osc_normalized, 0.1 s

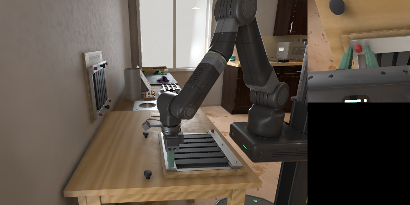R 522 197 46, 0 0 -100, 1 -100 0, 26. Base. Camera 591 824 464, -2 -96 -29, -100 3 -3

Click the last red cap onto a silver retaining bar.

[-0.003, -0.025, 0.044, 0.000, 0.000, 0.000, 0.53, 0.000, 0.000, 0.000]
